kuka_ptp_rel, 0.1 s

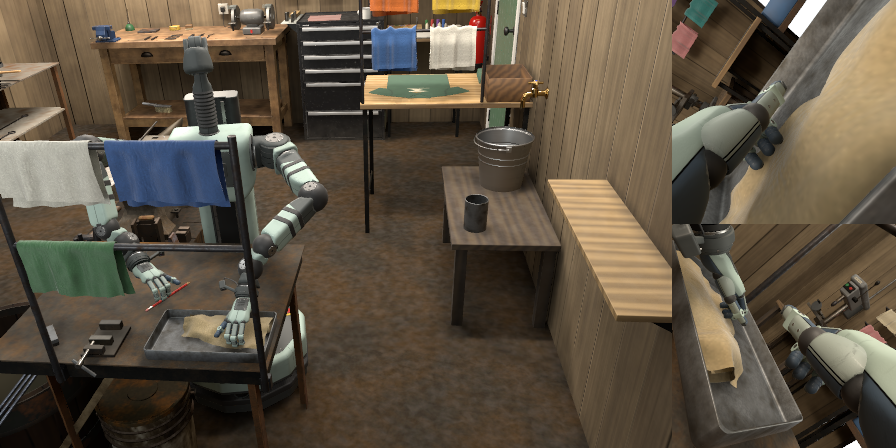R joints 124 18 5 110 -37 27 -58, 565 -109 799, 37 27 -89, 73 51 46, 0, tips 54 80 67, 19 67 88, 4 71 93, -11 66 89. L joints 81 27 79 76 25 31 -70, 667 92 716, 26 -5 -96, -94 22 -27, 0, tips 54 -81 67, 20 -67 88, 4 -70 93, -11 -66 89. Torso joints 593. Base. Camera 1912 309 1724, -88 4 -47, 7 100 -4

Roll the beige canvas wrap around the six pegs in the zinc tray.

L: PTP_REL {A1 0.02, A2 -0.25, A3 -0.02, A4 -0.48, A5 -0.02, A6 -0.24, A7 -0.05}
